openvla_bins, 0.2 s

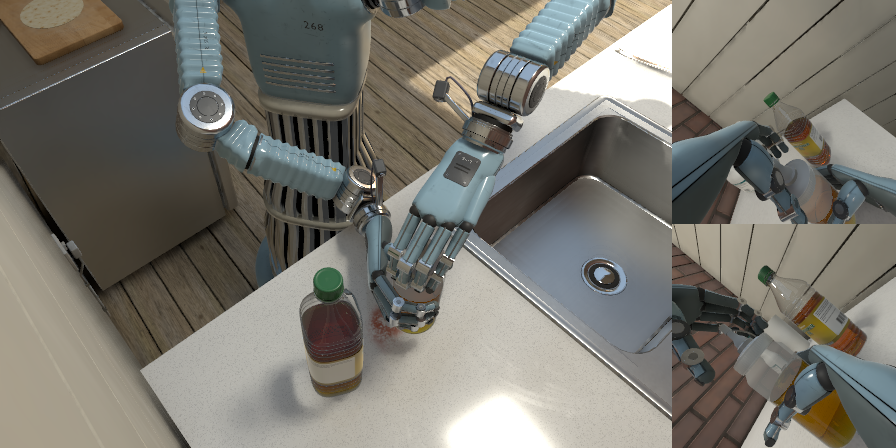R 151 100 894, 94 26 -24, -35 75 -56, 67, tips 16 40 128, 25 123 127, 6 123 127, -11 127 123, -27 138 107. L 123 31 812, 4 59 80, 58 -67 47, 99, tips 16 -31 129, 25 -146 128, 6 -147 127, -11 -147 122, -28 -150 107. Camera 867, -3 -60 -80

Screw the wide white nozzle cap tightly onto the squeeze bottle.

128 128 128 128 128 128 122 128 128 128 128 128 128 128 128 128 128 128 128 128 128 128 128 128 128 128 100 91 234 128 128 128 128 128 128 128 128 128 128 128 128 128 128 128
